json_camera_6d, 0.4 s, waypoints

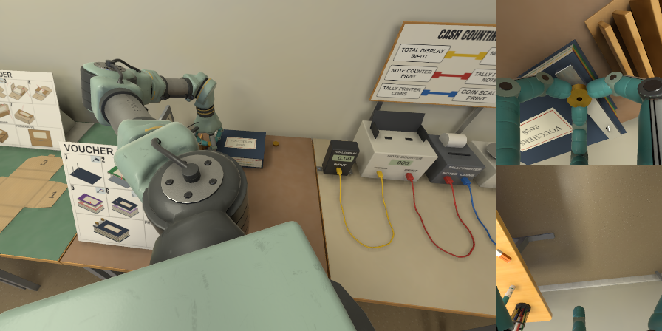R 437 799 -136, 0 68 73, 71 -52 48, 142, tips 0 -101 134, 88 51 134, -88 50 134. L -142 -75 852, 0 68 74, -99 -11 9, 19, tips 0 17 131, 15 -9 131, -15 -8 130. Base. Head 72 47. Camera 641, 0 -68 -74
{"right": {"position": [0.437, 0.799, -0.136], "rotation": [-0.704, -0.521, 0.483, 0.710, -0.516, 0.479], "gripper": 0.142, "thumb": [0.000, -0.101, 0.134], "index": [0.088, 0.051, 0.134], "middle": [-0.088, 0.050, 0.134]}, "left": {"position": [-0.142, -0.075, 0.852], "rotation": [-0.144, 0.727, -0.671, -0.990, -0.109, 0.094], "gripper": 0.019, "thumb": [0.000, 0.017, 0.131], "index": [0.015, -0.009, 0.131], "middle": [-0.015, -0.008, 0.130]}, "base": [0.000, 0.000, 0.000], "head": [1.248, 0.826]}

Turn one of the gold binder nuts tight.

{"right": {"position": [0.437, 0.799, -0.136], "rotation": [-0.704, -0.522, 0.482, 0.710, -0.516, 0.479], "gripper": 0.142, "thumb": [0.000, -0.101, 0.133], "index": [0.087, 0.050, 0.134], "middle": [-0.088, 0.050, 0.134]}, "left": {"position": [-0.142, -0.075, 0.852], "rotation": [-0.938, 0.254, -0.236, -0.346, -0.692, 0.634], "gripper": 0.004, "thumb": [0.000, 0.015, 0.129], "index": [0.010, -0.005, 0.128], "middle": [-0.010, -0.006, 0.128]}, "base": [0.000, 0.000, 0.000], "head": [1.245, 0.825]}
